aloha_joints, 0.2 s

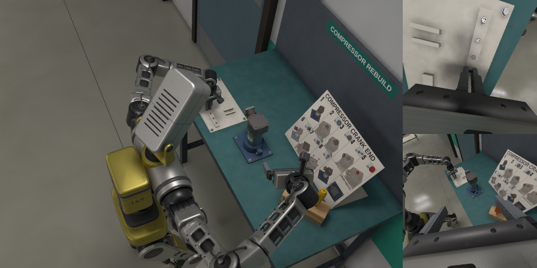R joints 0 120 20 103 -14 65 -54, 394 -229 1253, 28 76 -59, 94 -34 0, 110. L joints 74 68 -93 91 -96 73 -66, 433 400 828, 0 0 -100, -100 -1 0, 8. Torso joints 404. Base. Camera -154 -715 2343, 26 52 -81, 91 -41 3
[1.299, 1.194, -1.615, 1.588, -1.681, 1.274, -1.150, 0.07, 0.002, 2.096, 0.353, 1.802, -0.241, 1.127, -0.944, 1.00, 0.404, 0.000, 0.000, 0.000]

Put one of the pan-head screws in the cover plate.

[1.311, 1.199, -1.608, 1.599, -1.678, 1.293, -1.146, 0.00, 0.003, 2.096, 0.352, 1.803, -0.242, 1.128, -0.944, 1.00, 0.404, 0.000, 0.000, 0.000]
